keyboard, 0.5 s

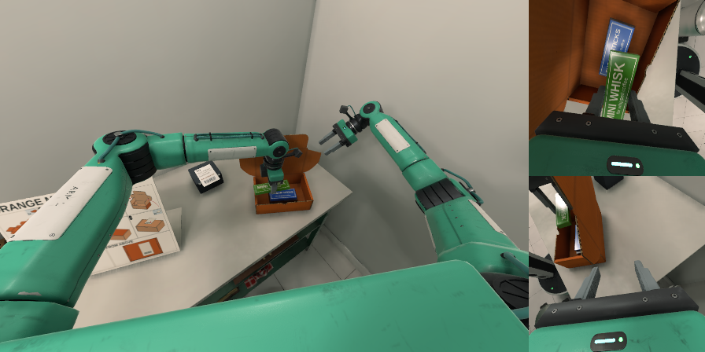R 263 498 603, -70 71 -8, -10 1 100, 62. L 30 548 426, -1 100 -1, 20 -1 -98, 40. Base. Head -9 49. Camera 672, 0 75 66, 100 0 0

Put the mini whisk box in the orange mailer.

L> d49 f9 w23 e6 x10
